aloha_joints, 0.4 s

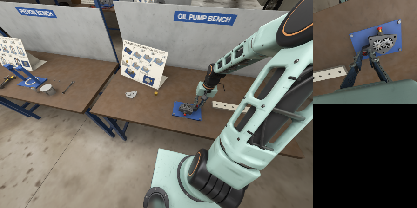R joints 20 28 18 117 -14 37 8, 455 -37 80, 0 0 -100, 0 100 0, 22. Torso joints 395. Base. Camera -9 151 671, 56 13 -82, 22 -98 0
[0.348, 0.497, 0.312, 2.042, -0.253, 0.643, 0.136, 0.16, 0.395, 0.000, 0.000, 0.000]

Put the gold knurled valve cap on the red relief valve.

[0.355, 0.467, 0.324, 2.040, -0.239, 0.673, 0.121, 0.16, 0.396, 0.000, 0.000, 0.000]
